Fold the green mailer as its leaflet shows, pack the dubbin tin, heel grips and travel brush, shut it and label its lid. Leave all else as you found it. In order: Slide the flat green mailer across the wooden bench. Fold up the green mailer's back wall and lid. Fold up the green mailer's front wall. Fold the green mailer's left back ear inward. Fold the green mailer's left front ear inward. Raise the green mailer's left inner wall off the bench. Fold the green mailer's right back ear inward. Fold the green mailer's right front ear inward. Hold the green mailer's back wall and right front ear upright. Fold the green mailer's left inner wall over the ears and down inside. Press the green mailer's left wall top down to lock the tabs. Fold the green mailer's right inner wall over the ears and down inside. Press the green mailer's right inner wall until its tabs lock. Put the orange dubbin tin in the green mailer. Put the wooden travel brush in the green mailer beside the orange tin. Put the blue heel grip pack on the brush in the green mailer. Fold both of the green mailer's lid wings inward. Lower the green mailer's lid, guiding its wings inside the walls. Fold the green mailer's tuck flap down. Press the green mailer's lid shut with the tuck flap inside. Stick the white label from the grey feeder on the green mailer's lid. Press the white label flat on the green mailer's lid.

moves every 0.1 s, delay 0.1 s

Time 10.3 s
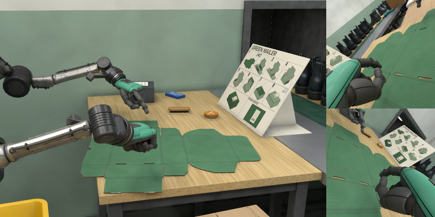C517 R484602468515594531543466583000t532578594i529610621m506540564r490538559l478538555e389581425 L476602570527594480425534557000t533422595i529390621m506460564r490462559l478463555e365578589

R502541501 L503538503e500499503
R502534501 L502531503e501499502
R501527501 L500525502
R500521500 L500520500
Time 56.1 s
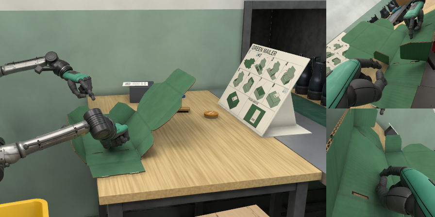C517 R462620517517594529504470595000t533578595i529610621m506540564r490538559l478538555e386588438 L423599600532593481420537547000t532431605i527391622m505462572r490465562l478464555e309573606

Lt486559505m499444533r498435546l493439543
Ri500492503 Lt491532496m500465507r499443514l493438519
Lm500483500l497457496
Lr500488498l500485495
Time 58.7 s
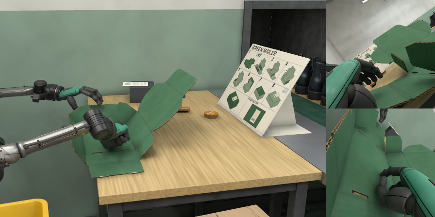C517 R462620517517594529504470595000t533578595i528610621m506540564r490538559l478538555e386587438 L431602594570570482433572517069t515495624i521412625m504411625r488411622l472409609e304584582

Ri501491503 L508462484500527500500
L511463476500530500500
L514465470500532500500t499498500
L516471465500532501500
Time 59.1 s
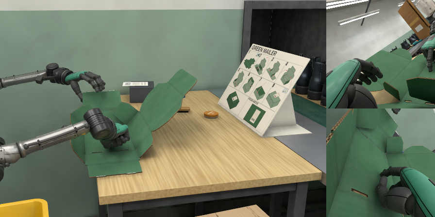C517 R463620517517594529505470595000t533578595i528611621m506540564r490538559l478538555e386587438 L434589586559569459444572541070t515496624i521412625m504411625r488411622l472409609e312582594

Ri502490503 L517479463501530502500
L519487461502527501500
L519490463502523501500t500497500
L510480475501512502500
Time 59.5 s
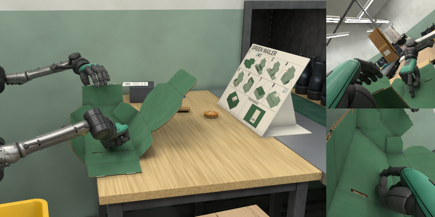C517 R463620517517594529505470595000t533578595i529610621m506540564r490538559l478538555e386587438 L440581569536572440464570562069t514496624i521412625m504411625r488411622l472409609e335579603

L499469488501500503500
L491477491504488507500t501497501e481493514
L489495488506479511500
Ri501491502 L488506485507475514500
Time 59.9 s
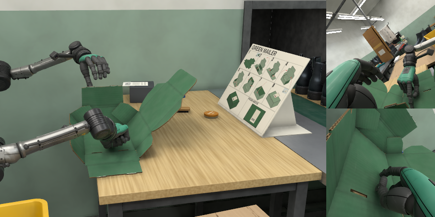C517 R463620517517594529505469595000t533578595i529609622m506540564r490538559l478538555e386588438 L440572563532577445455563563067t514494625i521412625m504411625r488411622l472409609e339576607

L489509483508473514500
L489510483508473514500t502500500e483496504
Ri500491503 L489510483507473514500e494507492
L490510483507473515500e505515482
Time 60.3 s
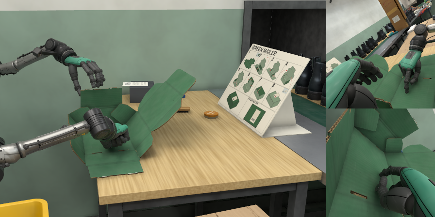C517 R462620517517594529504469595000t533578595i530609621m506540564r490538559l478538555e386588438 L435577557531589467423544546067t514493625i521412625m504411625r488411622l472409609e328573611

Ri499491503 L492510484508473515500t501501499e516519474
Ri499492503 L492509485509472515500t499501499
L492510485509472515500t499501500
L492510485509472515500t499501500
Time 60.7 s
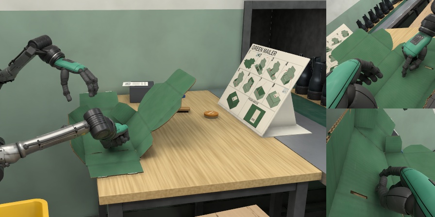C517 R462620517517594529504470595000t533578595i529609622m506540564r490538559l478538555e386587438 L430582551520597488403522514067t516494624i521412625m504411625r488411622l472409609e333581601

Ri500492502 L493510486508475514500
Ri500493502 L495506491505484509500
hold
L500501500
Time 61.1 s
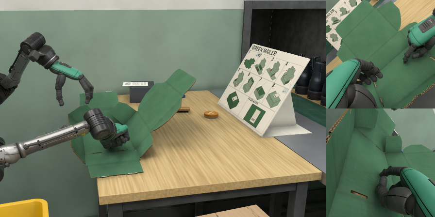C517 R462620517517594529504470595000t533578595i529610621m506540564r490538559l478538555e386587438 L427585546506600500401506486068t515495624i521412625m504411625r488411622l472409609e345585589

Ri499493503
L501504499t500503500i500498500m500498500r500498500l500498499
L502522494500501501500t500508500i500492500m500492500r500492500l500493497
L503542490500502501500t500513500i500487500m500487500r500488499l500490496
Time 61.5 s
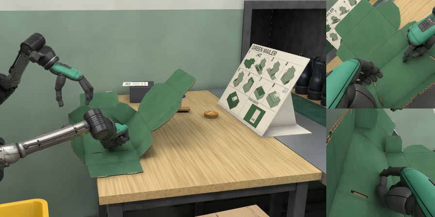C517 R462620517517594529504470595000t533578595i529610622m506540564r490538559l478538555e386587438 L427586546506600500401506487071t515496624i521410625m504410625r488409622l472408608e346586589

L503552493t500514499i500486499m500485500r500489499l500490496
L503552498r500492500l500493496
L507541501m500496500r500494500
L512527503
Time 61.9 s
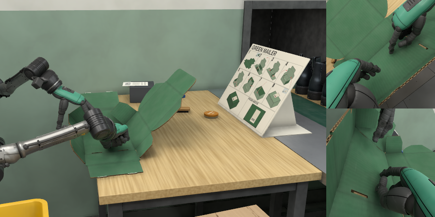C517 R462620517517594529504470595000t533578595i528610622m506540564r490538559l478538555e386587438 L428607544505600501401505488096t515511623i521394624m504394625r488395622l473398604e337587589

Ri500492502 L518514504
L521505505e514498501
L521503506
L518504505
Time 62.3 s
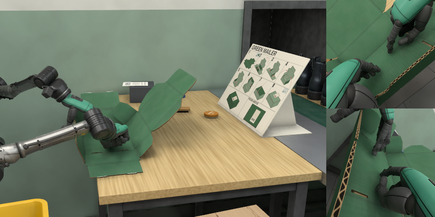C517 R462620517517594529504470595000t533578595i528610621m506540564r490538559l478538555e386587438 L435612545505600500401505488096t515513623i521394624m504394625r488393621l473399604e340587589

L511508503
Ri501492503 L504513502501500500500
L501511501
hold
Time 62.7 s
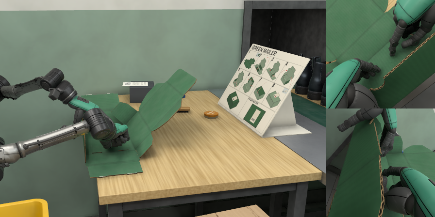C517 R462620517517594529504470595000t533578595i528610621m506540564r490538559l478538555e386587438 L439614546507600501401507489096t515513623i521394624m504395625r488393621l473399604e342586588

Lm500499501
Lt501499500m500498501
hold
hold
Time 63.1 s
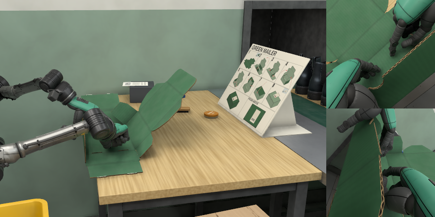C517 R462620517517594529505470595000t533578595i528610621m506540564r490538559l478538555e386587438 L439614546508600501401508488096t515511623i521394624m504395625r488393621l473399604e342586588

hold
Lm500497501
Ri502492502 Lt499501500
hold
Lt499500499m500496501
R500504499
R502493490499499502500
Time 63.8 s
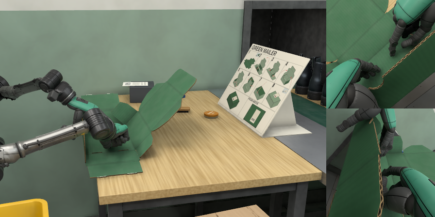C517 R462620517517594529505470595000t533578595i529610621m506540564r490538559l478538555e386587438 L439614546509600501401509488096t515513623i521394624m504395625r488393621l473399604e341586588

R506478477500498504500i501492503e506496490 Lt500498500
R512474460502497506500i500496502 Lt501498501
R516483446505496508500i499505499 Lt501497501
R521493439506499508500i499507498 Lt501496501
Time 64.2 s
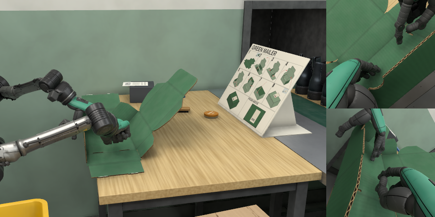C517 R464613508512594531504469595000t533578594i530603624m506540564r490538559l478538555e388586434 L439614546509600501401509488096t515511622i521394624m504393626r488393621l473399604e342587588

R525498439505503507500
R532504449502506504500 Lt500499500
R540510463500508502500 Lm500499500
R546514486498506501500 Lt500501500
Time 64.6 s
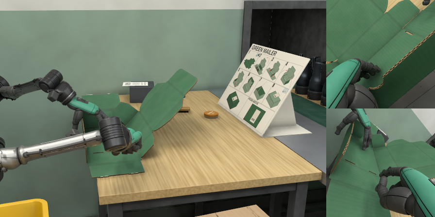C517 R474612484505593537510462592000t533578594i529609622m506540564r490538559l478538555e393581427 L439614546508600502401509488096t516507623i521394624m504392626r488393621l473398604e342586588

R549515510497501501500
R535512532497499500500
R511506546 Lm500500501
R491503534 Lt500499500m500501501
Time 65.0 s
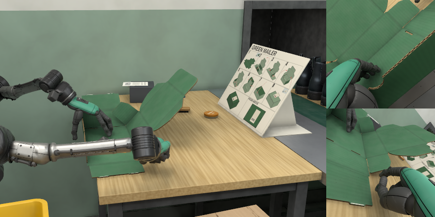C517 R492617485504594535514465592000t533578594i529609622m506540564r490538559l478538555e409577435 L440614546508600501401508488096t516508623i521394624m504392625r488393621l473398604e342586588

R481501511
R478497495499499500500i501502499 Lt500501500m501504501
R478491494500497500500i501502499 Lt500500501
R478487501500497500500 Lt500499500m502505501
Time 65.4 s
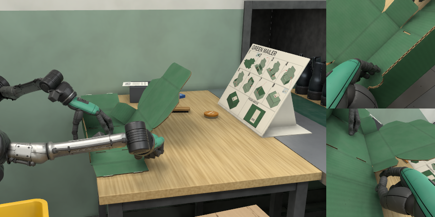C517 R486618491505594534514466593000t533578594i528609622m506540564r490538559l478538555e403580435 L440615547508600502401508488096t516508623i521394624m503390624r488393621l473398604e342586588

R478487507500497500500i501501499 Lt500499500m502506502
R480488514500497500500 Lm502507502
R482490519500497500500
R485493524500499501500 Lm502508502
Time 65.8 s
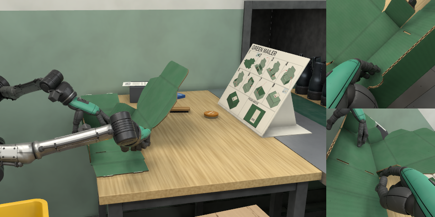C517 R477612494504594534510466594000t533578594i528609621m506540564r490538559l478538555e397581431 L440615547508600502401508488096t516508623i521394624m503390624r488393621l473398603e342586588

R488497526500503501500 L498506500499501503500m502509502
R492501526501506500500
R495504525501507500500e490509513 L498506499m503510503
R499507523500507500500
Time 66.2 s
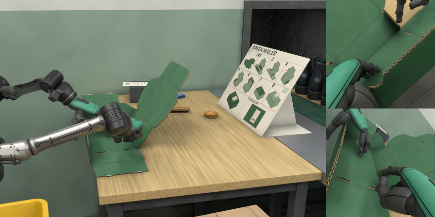C517 R471610504505594534513466593000t533578594i529609621m506540564r490538559l478538555e394584434 L440615547508600501401508488096t516508623i521394624m503391624r488393621l473398603e342586589

R503508520500507500500 Lm503511503
R506508516500505500500 Lm503511502
R507507512500504500500 Lm503511502
R505505507 Lt499500500m503512502
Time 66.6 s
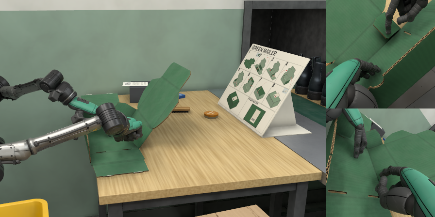C517 R472613513508594533521466591000t533578594i529610621m506540564r490538559l478538555e392586439 L440614547509600502401509488096t516508623i521394624m503391625r488393621l473398603e342587589

Ri500500501
R498497493500497500500 Lm503512502
R493490482500494500500 Lm502512502
R495489473500492500500i499499500
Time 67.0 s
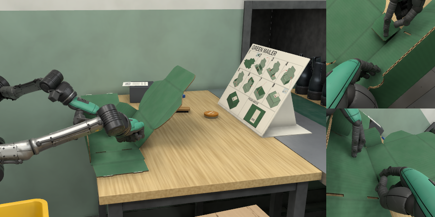C517 R472614514508594534522466591000t533578594i530611621m506540564r490538559l478538555e393586440 L440614547509600501401509488096t515508623i521394624m505393625r488393621l472397603e342587589

R500492469500490500500
R507496469500491500500 Lm501508502
R511500471500495500500
R501507466 Lt501500500m500506502
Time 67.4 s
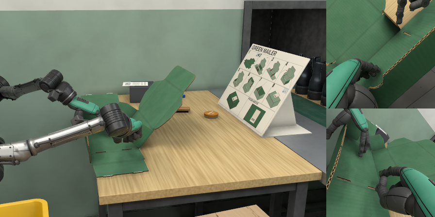C517 R472610501504594534510465593000t533578594i529610622m506540564r490538559l478538555e395583433 L440614546509600501401509489096t515508623i521394624m505397625r488393621l472397603e342587589

R485512457501500500500 Lm500505502
R472514452502502500500
R467513454502503500500e456499481 Lm500504502
R460509463500505501500e448498486 Lm500503501
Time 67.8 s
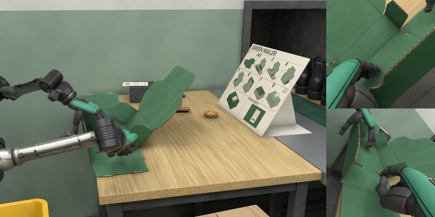C517 R467614484504593536510464593000t533578594i529610621m506540564r490538559l478538555e386582425 L440614546509600501401509489096t516508623i521394624m505397626r488393621l472397603e342587589

R451503474499508501500
R446500484498510501500 Lm500502501
R445499491498510501500
R457504508499507501500 Lm499502501
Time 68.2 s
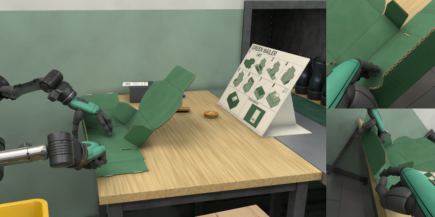C517 R445616471509594534521465591000t533578594i529610621m506540564r490538559l478538555e354579421 L440614546509600501401509489096t516508623i521394624m505396625r488393621l472397603e341586589

R474511528499504501500 Lm499501501
R498510528
R519505512
R529501502500498501500 Lt500499500m499501501
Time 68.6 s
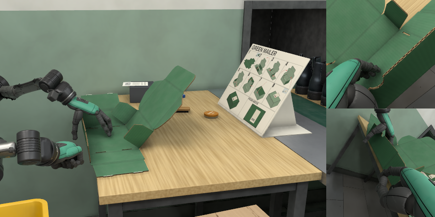C517 R435618479510594533527466590000t533578594i529610621m506540564r490538559l478538555e347578424 L440614546509600501401509489096t516508623i521394624m504395625r488393621l472397603e341586589

R529500502500496500500
R526500507500494500500 Lt499500500m499500501
R525500511500494500500 Lt499500500
R523499517500494500500 Lm500500501
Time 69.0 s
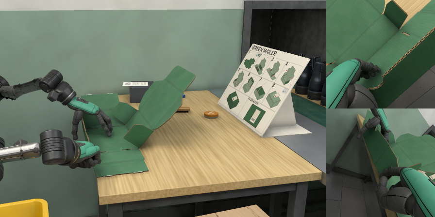C517 R447619480508594533522466591000t533578594i529609622m506540564r490538559l478538555e361582423 L440614546509600501401509489096t516508623i521394624m504395625r488393621l472397603e341586589

R521499521500493500500
R516499524500493500500i500502499 Lm500500502
R511498527500493500500 Lt500499500
R505497529500491500500i500503499
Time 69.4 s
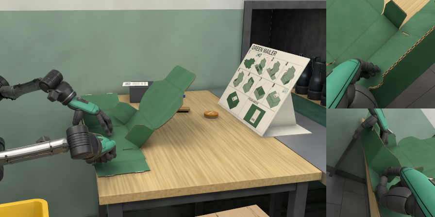C517 R455618488504594534513466593000t533578594i528608622m506540564r490538559l478538555e375584425 L440614546509600501401509489096t515508623i521394624m504394625r488393621l472397603e341586589

R501495529500489499500
R498496527500488499500i501504499e519503512 Lt501500500
R495498524500488500500e517503512 Lm500499500
R495500516500491501500i501503499
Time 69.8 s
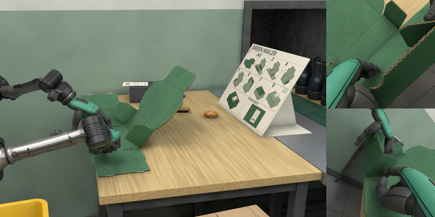C517 R455617500500594534498466594000t533578594i528609622m506540564r490538559l478538555e384585430 L440614546509600501401509489096t515507623i521394624m504394626r488393621l472397603e341586589

R498500507
Ri501502499
hold
hold
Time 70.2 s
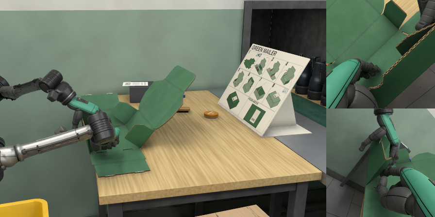C517 R454617504496594534491466594000t533578594i528611621m506540564r490538559l478538555e387585432 L439614546509600501401509489096t516508623i521394624m504394625r488393621l472397603e341587589

R496501506500496500500i501501499 Lm501499501
R491501511500492500500i501500500
R490500511500492500500 Lt499500500
R492500506500494500500i501500500
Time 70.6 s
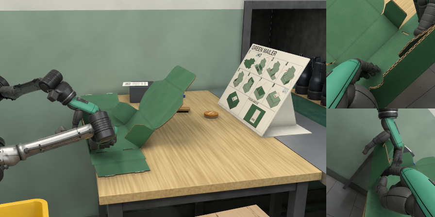C517 R451617507494594534484466593000t533578594i529611621m506540564r490538559l478538555e388585433 L439614546509600501401509489096t516508623i521394624m504394625r488393621l472397603e341586589

R496500503i501500500 Lm500499500
R500501500500500500500i500499500
R506501495500505500500i501499500
R513501488500509500500 Lm500500501
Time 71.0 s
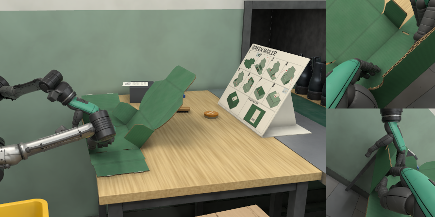C517 R450617508493594534482465592000t532578594i529611621m506540564r490538559l478538555e389585433 L439614546509600501401509489096t515508623i521394624m504393625r488393621l472397603e341587589

R515501480500513500500
R513501475500515500500 Lm500501501
R508503472500515500500
R505503470500514500500 Lt501500500
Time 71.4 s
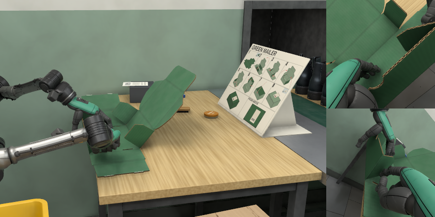C517 R456617498501594535503465594000t533578594i530610621m506540564r490538559l478538555e382585429 L439614546509600501401509489096t515508623i521394624m504393625r488393621l472397603e341586589

R505493467502514502500i499500500
R508481468504514505500 Lm500501502
R511481482506514513500
R513488498508515521500
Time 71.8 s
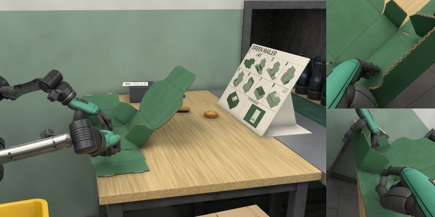C517 R458612486503592538521462590000t533578594i529610621m506540564r490538559l478538555e376584425 L439614546509600501401509489096t516508623i521394624m504393625r488393621l472397603e341586589

R515493508509515526500e514505513 Lm500502501
R515495511509515528500
R514495512509516529500
R514495511509516529500
